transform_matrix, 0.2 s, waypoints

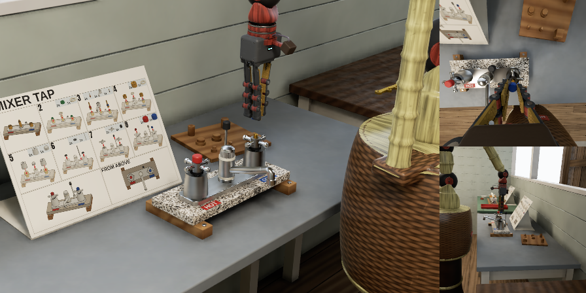R 398 182 210, -1 -1 -100, 18 -98 0, 20. Base. Camera -809 1242 810, 72 -57 -40, -60 -80 4
matrix: 0.983 0.185 -0.005 0.398 0.185 -0.983 -0.005 0.182 -0.006 0.004 -1.000 0.210; gripper: 0.020
base: 0.000 0.000 0.000

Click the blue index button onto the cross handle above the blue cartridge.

matrix: 0.983 0.185 -0.006 0.398 0.185 -0.983 -0.006 0.180 -0.007 0.004 -1.000 0.188; gripper: 0.000
